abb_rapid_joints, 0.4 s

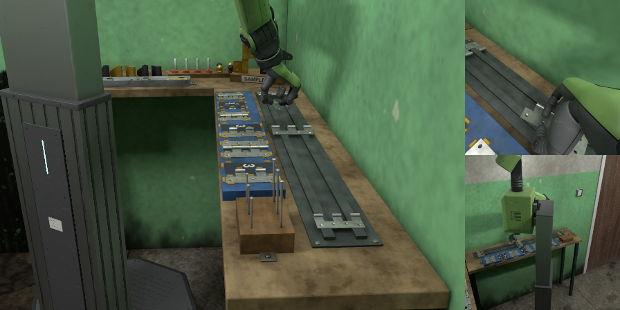R joints -54 56 100 -23 101, 208 -443 55, 5 27 -96, 72 -68 -16, 7, tips 18 31 107, 18 61 109, 6 44 64, -10 42 58. Torso joints 920. Base. Camera -914 -932 406, 81 45 -37, 48 -88 0
MoveAbsJ [-53.8,56.3,100.0,-23.2,101.5], vmax, fine, tool0;
g_MoveTo 6.8;
Set_thumb [17.6,31.0,106.8];
Set_index [18.1,61.2,108.7];
Set_middle [6.4,44.4,64.2];
Set_ring [-9.9,42.0,57.8];
Set_torso [919.8];
Set_base [0.0,0.0,0.0];

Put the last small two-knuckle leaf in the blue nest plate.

MoveAbsJ [-57.7,57.2,88.5,12.0,77.1], vmax, fine, tool0;
g_MoveTo 0.0;
Set_thumb [17.5,33.8,105.3];
Set_index [18.1,56.8,106.2];
Set_middle [6.4,44.4,64.1];
Set_ring [-9.9,42.1,57.8];
